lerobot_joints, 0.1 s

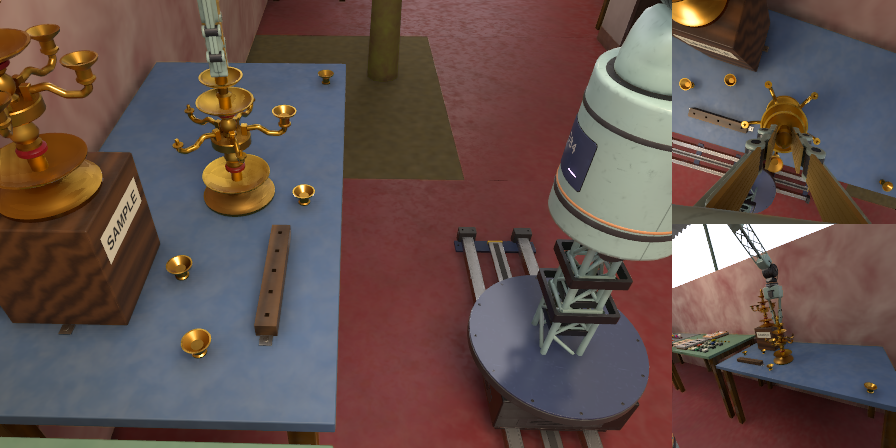R joints 4 42 92 0 45 166, 868 -56 339, 0 0 -100, 18 -98 0, 27. Torso joints 217. Base. Camera 595 912 784, 3 -74 -67, -100 -4 0
{"j1.pos": 3.8, "j2.pos": 42.4, "j3.pos": 92.0, "j4.pos": 0.0, "j5.pos": 45.4, "j6.pos": 165.9, "grip.pos": 15, "t1.pos": 217.2, "forward.pos": 0.0, "left.pos": 0.0, "turn_left.pos": 0.0}

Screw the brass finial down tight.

{"j1.pos": 3.8, "j2.pos": 42.4, "j3.pos": 92.0, "j4.pos": 0.0, "j5.pos": 45.4, "j6.pos": 165.9, "grip.pos": 22, "t1.pos": 217.2, "forward.pos": 0.0, "left.pos": 0.0, "turn_left.pos": 0.0}
